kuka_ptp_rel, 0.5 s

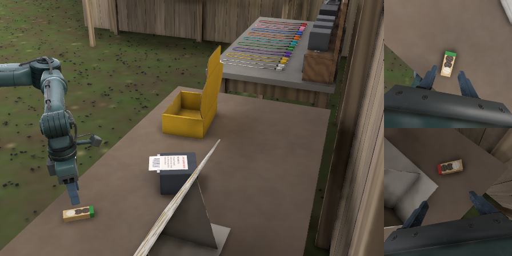R joints 89 86 -101 68 113 -59 -38, 452 -615 80, 41 15 -90, 24 -97 -5, 99. L joints 86 5 -94 97 81 -85 90, 388 -63 77, 9 -1 -100, -5 -100 0, 51. Torso joints 354. Base. Camera 389 -998 747, 29 83 -47, 95 -32 1

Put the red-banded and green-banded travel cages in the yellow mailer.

R: PTP_REL {A1 -0.63, A2 -13.02, A3 -3.79, A4 -13.51, A5 3.99, A6 6.10, A7 0.42}
L: PTP_REL {A1 0.06, A2 -0.03, A3 0.04, A4 0.05, A5 0.04, A6 -0.07, A7 0.07}
